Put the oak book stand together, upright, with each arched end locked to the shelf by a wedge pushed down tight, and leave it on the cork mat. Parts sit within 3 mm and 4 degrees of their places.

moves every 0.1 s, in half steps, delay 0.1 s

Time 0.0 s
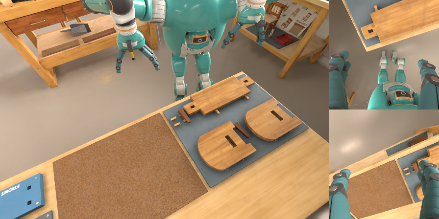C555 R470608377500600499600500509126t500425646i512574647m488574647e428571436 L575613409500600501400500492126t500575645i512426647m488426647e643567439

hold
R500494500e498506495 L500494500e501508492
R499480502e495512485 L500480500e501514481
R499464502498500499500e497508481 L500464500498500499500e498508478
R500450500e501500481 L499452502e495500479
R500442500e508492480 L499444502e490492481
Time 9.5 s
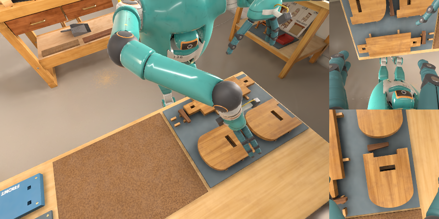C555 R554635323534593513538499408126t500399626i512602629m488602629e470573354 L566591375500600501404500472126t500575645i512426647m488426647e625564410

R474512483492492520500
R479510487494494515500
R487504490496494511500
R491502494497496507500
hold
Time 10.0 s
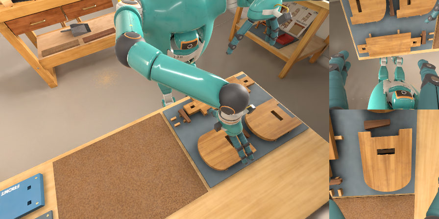C555 R547638319517598509545500411126t500399626i512602629m488602629e475574354 L566591375500600501404500472126t500575645i512426647m488426647e625563410

hold
L497508501500490500500e505492509
L496520505500476500500e510480519
L493538508500456500500e510474523
L489552511500440500500e510484519
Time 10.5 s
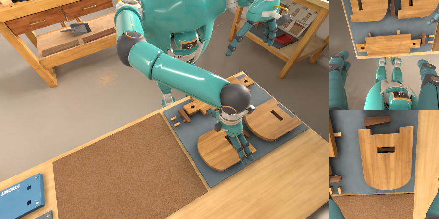C555 R547638318515598508546500411126t500399626i512602629m488602629e475574354 L566593375500600501407500464126t500575645i512426647m488426647e626561412

L487560512500430500500e511500511
L485562511500426500500e507508503
L486562509500426500500
L487564512500426500500
L487562512499424502500
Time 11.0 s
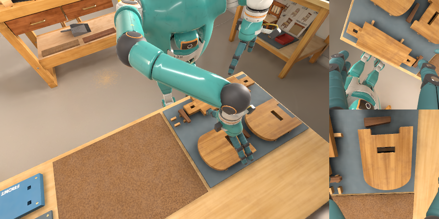C555 R547638318515598508546500411126t500399626i512602629m488602629e475574354 L562609378500600501446501416126t500575645i512426647m488426647e628561414

L487562512499424502500
L487564512500426500500
L487564512500426500500
L487564510500430500500
L491560507500438500500
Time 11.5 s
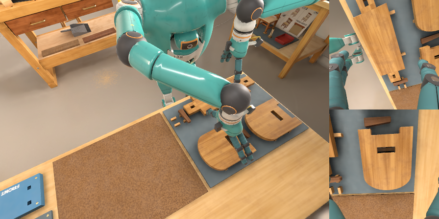C555 R547638318515598508546500411126t500399626i512602629m488602629e475574354 L559626382500600501513501401126t500575645i512426647m488426647e628565412

L494546504498458499500
L497532503498478499500
L499516502499492502500
hold
L500500500500500500500
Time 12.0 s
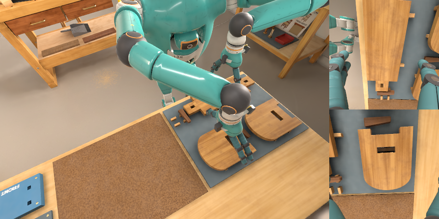C555 R547638318515598508546500411126t500399626i512602629m488602629e475574354 L557637383500600500546500411126t500575645i512426647m488426647e627570410

hold
hold
R503516499t500504504i500495503m500495503 L501510498
R505534498t500505505i500494504m500494504 L499522497
R505558498i500494504m500494504 L497540497
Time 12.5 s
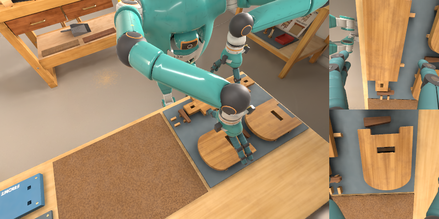C555 R547639318516598508546500411126t500399626i512601629m488601629e475574354 L557638383500600500546500411126t500575645i512426647m488426647e627570410

R506568496t500504504i500494503m500494503 L497554497500502500500
R505566498t500502502i500498501m500498501 L497564497
R503550499498502499500t500507504i500495503m500495503 L497560497
R500538500t500503502i500498501m500498501 L496550499
R499530502t500508505i500494504m500494504 L498540499
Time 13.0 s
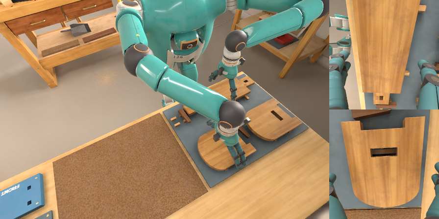C555 R548655317516598508545500411126t500406633i512593634m488593634e478583354 L556652382500600500545500411126t500575645i512426647m488426647e626579407

R500520500t500514508i500489506m500489506 L500532500
R500514500t500498499i500501499m500501499 L501526498
Ri500504498m500504498 L500518500
Rm500506496 L500512500
L500506500500502500500
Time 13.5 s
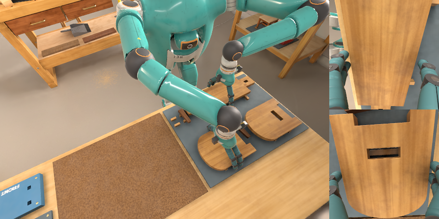C555 R548660318516598508545500411126t500411636i512589637m488589637e478586354 L556660382500600500545500411126t500575645i512426647m488426647e626584406

Rm500501499
hold
hold
Rt500508506i500494504m500492506 Lt500492500i500508500m500508500
Rt500511508i500490506m500488508 Lt500488500i500512500m500512500
Rt500512508i500488508m500488508 Lt500489500i500511500m500511500
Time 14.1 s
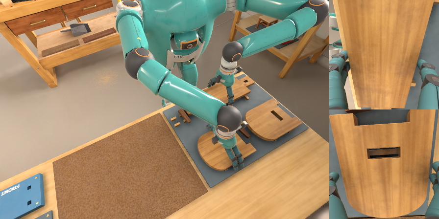C555 R548660318516598507545500411126t500411637i512589637m488589637e478586354 L556661382500600500544500410123t500571646i512431647m488431647e626585406

Rt500511507i500487508m500495503 Lt500496501i500500501m500500501
Rt500504502i500497501 Lt500487505i500509504m500509504
Rt500516506i500489504m500487505 Lt500473505i500521505m500521505
R499504502t500529508i500479506m500476508 Lt500465504i500528504m500528504
Rt500532509i500476508m500474509
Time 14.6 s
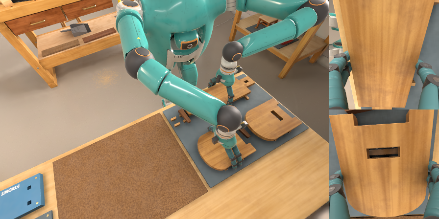C555 R548660318516598507545499411126t500419641i512583641m488583640e478586354 L556661382500600500544500410114t500566647i512434648m488435648e626584406

Rt500533509i500474508m500472509 Lt500464501i500528502m500528502
Rt500532509
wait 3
R500496500 L499494502
R500484500 L499482502
R500458500500500500500 L500456500
R500434500 L498436499e503454508
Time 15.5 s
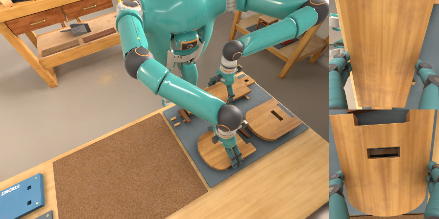C555 R548658318515599508545500411126t500419642i512582641m488583641e478586354 L556659382500600500544500410114t500565647i512435647m488435647e626584406

R500436500 L498436499e502458507
R500454500 L500452500e503470508
R500476500 L500474500e501490503
L500488500e499492502
hold
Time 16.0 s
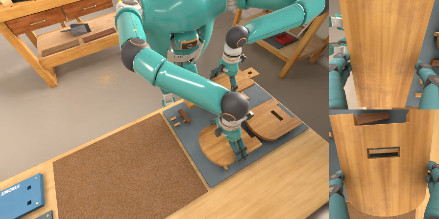C555 R548646318516598508545500411126t500419642i512582641m488583641e477578354 L556647382500600500544500410114t500565647i512434647m488435647e626576407

hold
hold
hold
hold
B500497501
B501493502
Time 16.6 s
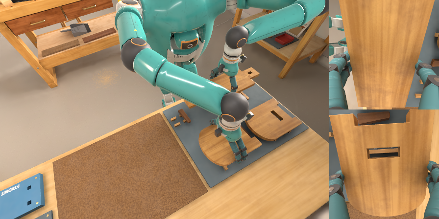C555 R548646318515598508545500411126t500419642i512582641m488583641e477578354 L556647382500600500544500410114t500565647i512434647m488435647e626576407

Rt500531508m500471509 B502488503
B503485504
B503482506
B503479507
B503475508
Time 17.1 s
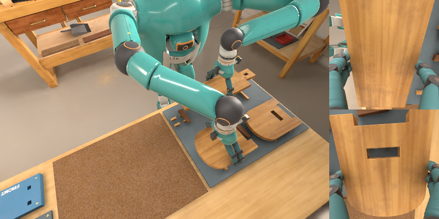C555 R544646315515599508547500412126t500419641i512582641m488582641e473578351 L551647379500600500545500411114t500565647i512434647m488435647e621576406

B504472508
B505470509
B505468510
L500498500 B506466510
B506464511
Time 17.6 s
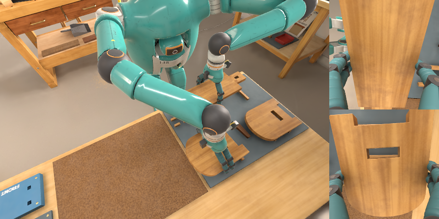C555 R534646309515599509550500413126t500419641i512582641m488582641e463578343 L539647374500600500548500413114t500565647i512434647m488435647e609576403

B506463511
B506462511
B506462512
R500498500 B506461512
B506461512
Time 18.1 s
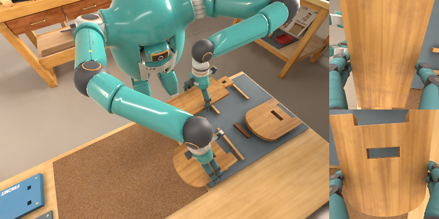C555 R523646301515598509553500415126t500419641i512582641m488582641e450578332 L525647366500600500552500415114t500565647i512434647m488435647e593576398

B506462511
B506463511
B506464511
B506466511
B505468510
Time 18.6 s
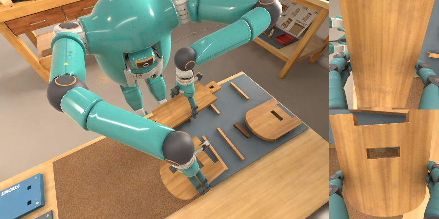C555 R511646292514598510557500418126t500419641i512582641m488582641e437579320 L511647357500600500556500417114t500565647i512434647m488435647e578576393

B504470509
B504473508
B504476507
B504478506
B503481506
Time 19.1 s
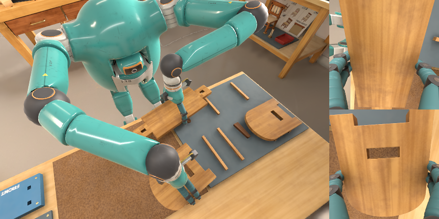C555 R503646286514598510559500420126t500419641i512582641m488582641e428579311 L501647351500600500558500419114t500565647i512434647m488435647e566576388

B502485505
B501490503
B501493502
hold
hold
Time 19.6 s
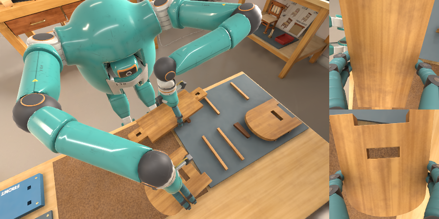C555 R500646283514598510560500420126t500419641i512582641m488582641e424579306 L496647348500600500559500420114t500565647i512434647m488435647e561576386

hold
R499488502503508499500
R498476499506518496500
R499458497511532494500
R498446499516546491500
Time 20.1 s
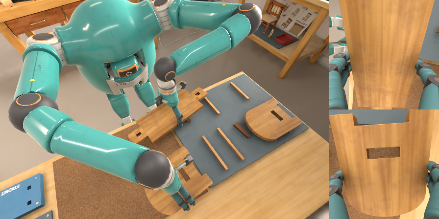C555 R500643283517598512553501415126t500419641i512582641m488582641e422578306 L496647348500600500559500420114t500565647i512434647m488435647e561576386

R496436500521554489500
R494434500523554490500
R486434499527554491500
R477440499529554492500 L499498497
R463450501530552495500 L496500488500502500500
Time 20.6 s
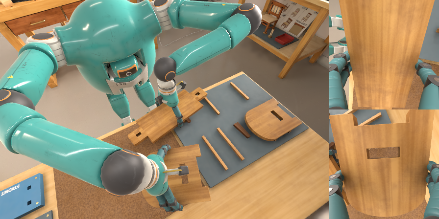C555 R498626283533592520507519402126t500419641i512582641m488582641e412572304 L496647348500600500559500420114t500565647i512434647m488435647e561576386

R450458502532552495500e426482490 L491502475500504500500
R440472500534550496500e414488494 L485506451500506500500
R435484500536550495500e411492497 L478508429501510498500
R433494501538548496500 L472512418499512497500
R431496501539546498500t500531509m500470510 L471512415498512499500
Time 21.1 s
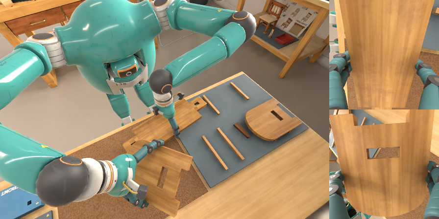C555 R484618284550582528464549421126t500419641i512582641m488582641e391568302 L492649336500600501554500416114t500565647i512434647m488435647e555578379

R431500501541544499500 L466510418498510499500
R431500501543544500500 L460508422498510499500
R431500501544542502500 L450506431498510499500
R430500503544540502500 L444502441498506499500
R432500503547538501500 L453498462498504499500
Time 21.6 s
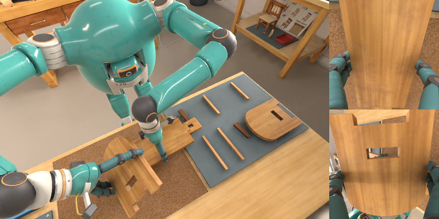C555 R466618284563569535440572466126t500419641i512582641m488582641e369570305 L481653315501600500546500411114t500565647i512434647m488435647e539582365

R431500501549538502500 L468496479
R433500501550534505500 L486496492
R432500503550532505500
R432502503552530503500e456500526 L500498500
R433502501552530503500
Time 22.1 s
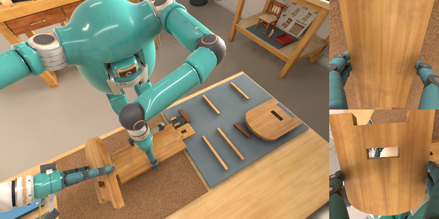C555 R447618285574553540436573522126t500419641i512581641m488582641e352573312 L475653311501600500545499411114t500565647i512434647m488435647e530583360

R433504501554528506500
R435512502555524507500
R439520502555522507500
R448530501555522507500
R463544502557520507500
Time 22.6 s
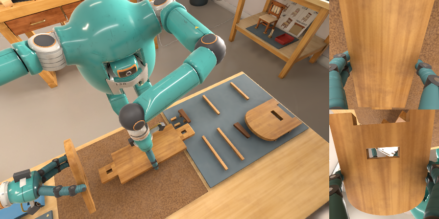C555 R430622285583535544444545569126t500418641i512581641m488582641e343574318 L475653311501600500545499411114t500565647i512434647m488435647e530583360

R476556501557516507500
R488564502554512506500
R497564503545510505500e523538479
R499552502531506504500e524526482
R500534500514504501500e516522487
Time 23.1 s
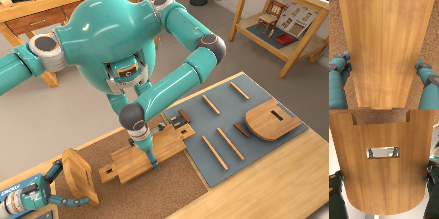C555 R426637286587518546453503588126t500418641i512581641m488582641e346583314 L475653311501600500545499411114t500565647i512434647m488435647e530583360

R502516501504502501500
hold
Rm500472509
hold
hold
R498500499501500498500
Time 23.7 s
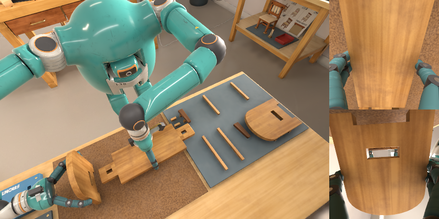C555 R426640286588517545454499589126t500418641i512581641m488582641e348586313 L475653311501600500545499411114t500565647i512434647m488435647e530583360

R498502499501498496500
R500504500502498494500
R500502500
R498504499501500498500
R499508502
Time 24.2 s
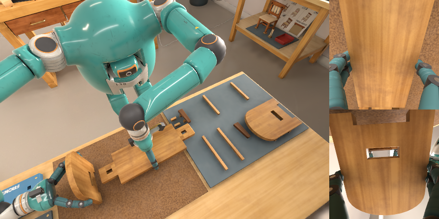C555 R426641285588513546453500588126t500418641i512581641m488582641e349588312 L475653311501600500545499411114t500565647i512434647m488435647e530583360

R499510502
R499508502
R500506500
R500506500
R500508500
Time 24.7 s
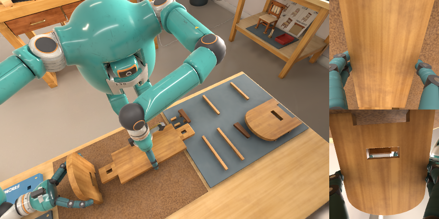C555 R426643285588513546453500588126t500418641i512581641m488582641e349589312 L475653311501600500545499411114t500565647i512434647m488435647e530583360

R500498500
hold
hold
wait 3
R500502500
R500506500
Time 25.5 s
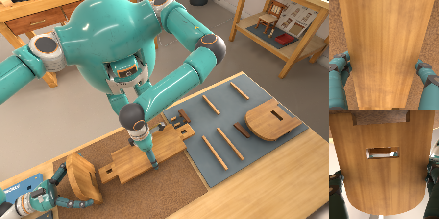C555 R426643285588513546453500588126t500418641i512581641m488582641e349589312 L475653311501600500545499411114t500565647i512434647m488435647e530583360

hold
hold
hold
L496498500
L489498500
L487498499
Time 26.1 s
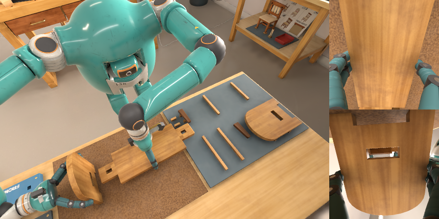C555 R426643285588513546453500588126t500418641i512581641m488582641e349590312 L474653311501600500545499411114t500565647i512434647m488435647e530583360

L490498498499500502500
L489498500
L487498499
L488498497
L491496494
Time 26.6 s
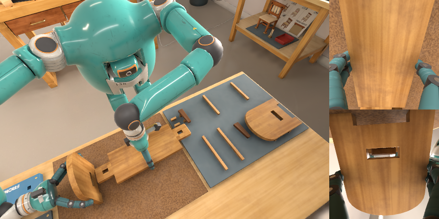C555 R426643285588513546453500588126t500418641i512581641m488582641e349590312 L471653311500600499545499411114t500565647i512434647m488435647e528584359

L490496494
L490498494t500465502i500529503
L490498494
L491498494
L489496496
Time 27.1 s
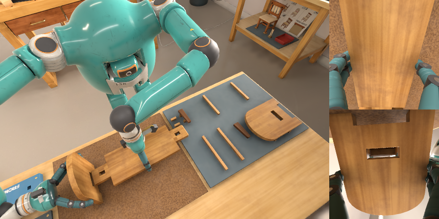C555 R426643285588513546453500588126t500418641i512581641m488582641e349590312 L468653309501600499545499411114t500565647i512434647m488435647e525584358

L490498494
L490498494
L490498494
L490496494
L490498494
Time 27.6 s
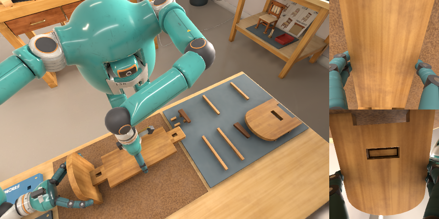C555 R426643285588513546453500588126t500418641i512581641m488582641e349590312 L466653308501600499545499411114t500565647i512434647m488435647e522584357

L491498496
L491498494
L490498494
L490498494
L489496496
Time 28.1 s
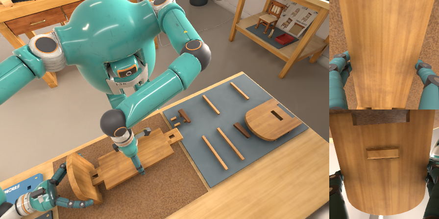C555 R426643285588513546453500588126t500418641i512581641m488582641e349590312 L463653307501600499545499411114t500565647i512434647m488435647e519585356

L491496494
L490498494
L490498494
L490498494
L491496494
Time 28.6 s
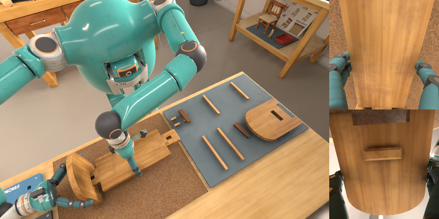C555 R426643285588513546453500588126t500418641i512581641m488582641e349590312 L460653305501600499545499411114t500565647i512434647m488435647e516585355

L489496496
L489498496
L490498494
L490498494
Rt500532509m500473508 L490498494
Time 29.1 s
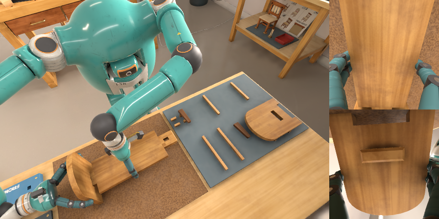C555 R426643285588513546453500588126t500418641i512581641m488582641e349590312 L457653304501600499545499411114t500565647i512434647m488435647e513585355

L490498494
L490496494
L490496494
L493498497
hold
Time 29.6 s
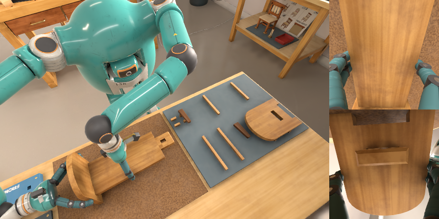C555 R426643285588513546453500588126t500418641i512581641m488582641e349590312 L455653302501600499545499411114t500565647i512435647m488435647e509585354

L498498499
hold
hold
R500500500
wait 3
R500498500
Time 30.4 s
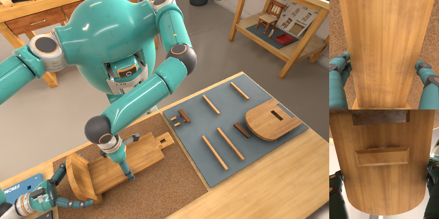C555 R426643285587513547453500588126t500418641i512581641m488582641e349589312 L454653302500600499545499411114t500565647i512435647m488435647e509585354

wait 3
R500500500t500523508i500483507m500481507
Rt500506503i500495503m500495503
Rt500499499i500501499m500501499
Rt500498498i500502498m500502498
Rt500497498i500503498m500503498
Rt500495497i500504497m500504497
Rt500491494i500508495m500508495
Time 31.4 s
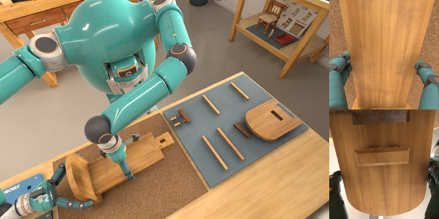C555 R426643285588513547453500588126t500416639i512584639m488585639e349589312 L454653302501600499545499411114t500565647i512435647m488435647e509585354

Rt500494495i500506496m500505496
Rt500497498i500502499m500502499
hold
Ri500500501
R498504499 L500500500499500502500
R493504497 L502502501499500504500
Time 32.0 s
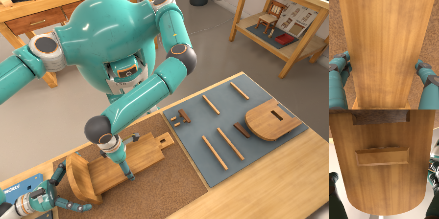C555 R426643285588513546453500588126t500408635i512590636m488591636e349589312 L454653302501600499545499411114t500565647i512435647m488435647e509585354

R480502490 L504508501497500507500
R469498486 L504512501494500510500
R466496482 L504516501493500512500
R468494483 L505516504493500512500
R475496486 L503512503494500510500
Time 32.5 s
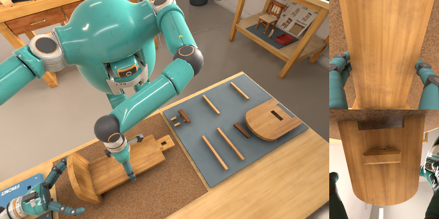C555 R420643282588513546453500588126t500409635i512591636m488590636e349591312 L455656303493600496545499411114t500565647i512434647m488435647e515588355

R484496492 L501506503495500507500
R493498497 L500500500
hold
hold
L498500499t500469502i500523503m500522503
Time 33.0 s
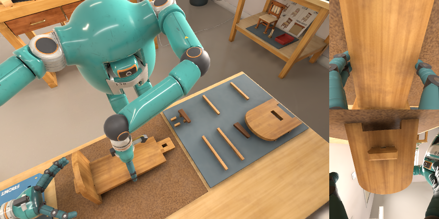C555 R416643280588513546453500588126t500409635i512591636m488590636e349591312 L455658303487599493545499411114t500565647i512434647m488435647e519590356

Lt500476502i500520503m500518503
Lt500491502i500506502m500506502
Lt500515494i500485495m500485495
Lt500532483i500473489m500473489
Lt500530484i500467483m500467483
Lt500521486i500478486m500478486
Li500488490m500487490
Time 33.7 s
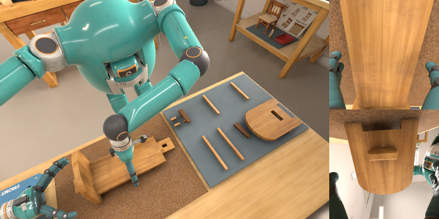C555 R416643280588513546453500588126t500408635i512591636m488590636e349591312 L455658303487599492545499411126t500591634i512410638m488410638e519590356

Lt500506494
Rt500501501i500497502m500499501 Lt500502499i500499499m500499499
R500490500t500509507i500488508m500491507 L502492501t500496504i500506504m500505503
R500474500499500502500t500512508i500486508m500488508 L504476501t500496504
R504448501493500512500t500512508i500493505m500488508 L517456507t500495504m500505503
